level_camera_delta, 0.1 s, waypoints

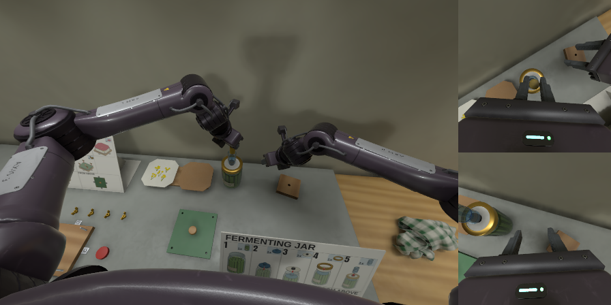R 172 560 417, -14 86 48, 96 0 27, 54. L 15 474 430, 30 90 33, 74 0 -67, 22. Base. Head 6 50. Camera 1594, 0 77 63, 100 0 0

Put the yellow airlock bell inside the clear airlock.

R499500500500500500500 L498506504500500500498 B501500500 E500499
